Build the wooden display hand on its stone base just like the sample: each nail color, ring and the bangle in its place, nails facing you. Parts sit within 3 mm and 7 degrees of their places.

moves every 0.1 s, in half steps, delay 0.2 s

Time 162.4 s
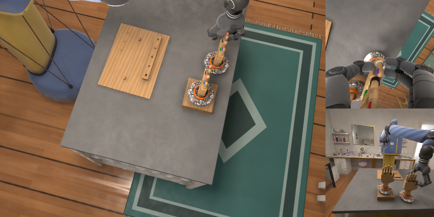C573 R570794423500600500599500514022t500477658i515521660m485521660e463681399

R447440552501480501500t500486509
R432456568499472501500
R432472568499472501500m500503502
R441484563500476503500
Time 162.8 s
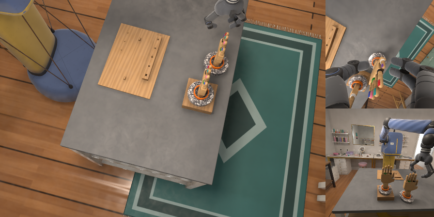C573 R563778430501600500597499523054t500461664i515538667m485538667e458666395

R451494547501482501500t500497501
R462500538501486501500t500500499
R476506524501490501500e503500506
R487508515501494501500t500501499
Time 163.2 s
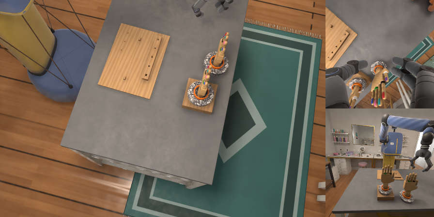C573 R550774442501600499591499541061t500458668i515540669m485540669e455659390

R493504507
hold
hold
hold
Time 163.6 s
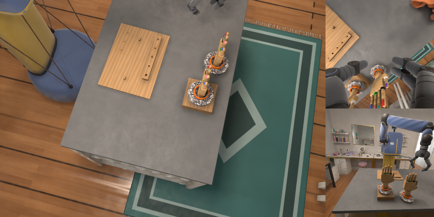C573 R547776445500600500589500545060t500458667i515540669m485540669e454658390

hold
hold
hold
hold
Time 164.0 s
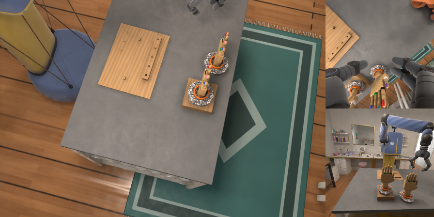C573 R547776445500600500589500545060t500458667i515540669m485540669e454659390

hold
hold
hold
hold
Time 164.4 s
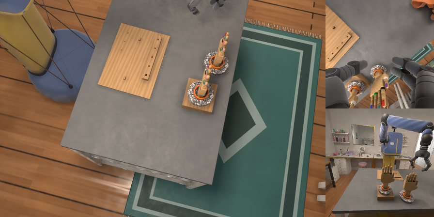C573 R547776445500600500589500545060t500458667i515540669m485540669e454659390

done
